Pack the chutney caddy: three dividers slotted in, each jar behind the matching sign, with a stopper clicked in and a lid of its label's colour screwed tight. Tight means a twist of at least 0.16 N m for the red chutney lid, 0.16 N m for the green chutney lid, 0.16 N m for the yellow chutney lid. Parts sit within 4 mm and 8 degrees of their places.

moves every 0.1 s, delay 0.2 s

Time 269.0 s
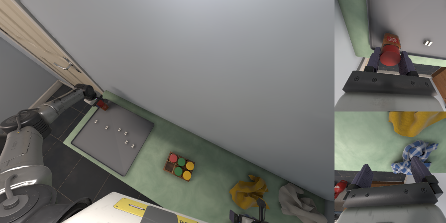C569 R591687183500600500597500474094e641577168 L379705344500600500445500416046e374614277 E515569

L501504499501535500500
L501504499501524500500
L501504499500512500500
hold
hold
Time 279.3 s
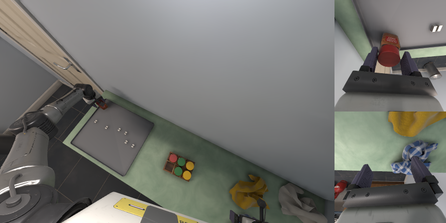C569 R591686183500600500597500474094e641577168 L376707346500600500435500424057e377618277 E515569

L497501500500457500500e501499501
L497501500500466500500
L498500500500478500460
L499500499500489500460
L500500500500496500460
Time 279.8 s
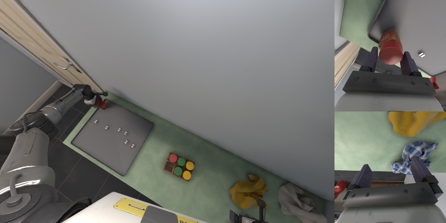C569 R591686183500600500597500474094e641577168 L374708346500600500503500400057e377618276 E515569

L500500500500500500460
L500501500500501500490
L500501500500500500490
L500501500500500501490
hold
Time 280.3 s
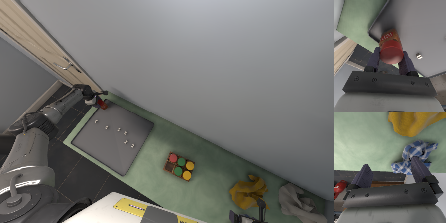C569 R591686183500600500597500474094e641577168 L374707346500600500509500400046e376618276 E515569

hold
L500501500500500500500
hold
hold
L500494500
L501486499
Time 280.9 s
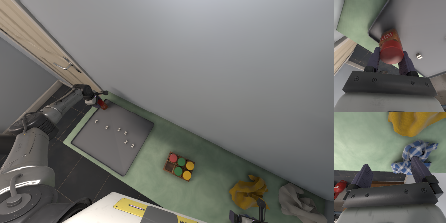C569 R591686183500600500597500474094e641577168 L374707346500600500509500400046e377618276 E515569

L506478494500499500500
L514474487
L527479476500497500500
L539487467500496500500
L546491461499495499500
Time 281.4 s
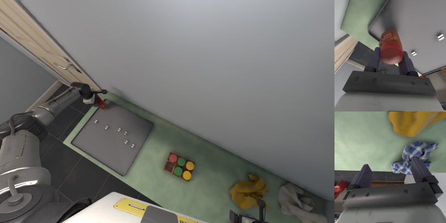C569 R591686183500600500597500474094e641577168 L378699343499600500510500401046e369613272 E515569

L548491460499495499500
L548491460500495500500
L549491459500495500500
L549491458499495499500
L548491459499495499500
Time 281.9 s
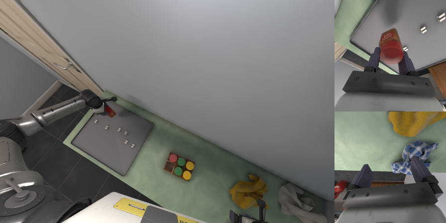C569 R591686183500600500597500474094e641577168 L401693323499600501519501402046e361607264 E515569

L548491459500495499500
L549491459500495500500e508514501
L549491459499495500500e512519503
L549491460500495499500e515524502
L548491459500495499500
